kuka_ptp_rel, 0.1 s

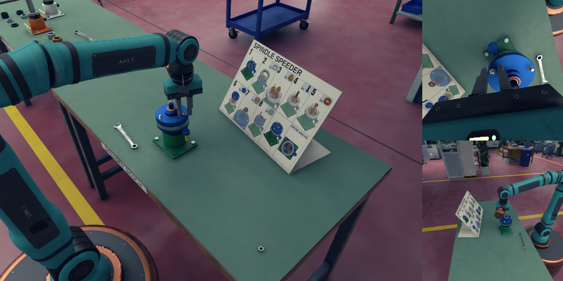R joints -9 -10 113 0 78 -66, 542 76 153, 0 0 -100, -97 26 0, 22. Camera 118 -678 789, 43 61 -66, 82 -58 -1

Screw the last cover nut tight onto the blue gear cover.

PTP_REL {A1 0.00, A2 -0.14, A3 -1.04, A4 0.00, A5 1.18, A6 0.00}
